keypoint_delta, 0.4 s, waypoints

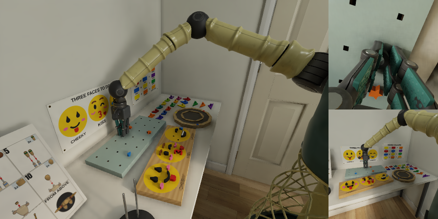R -214 465 703, 0 100 1, -92 -1 40, 13. Base. Camera 510, 0 43 90, 100 0 0

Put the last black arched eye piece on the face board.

R503484501494499502505499497 B500500500
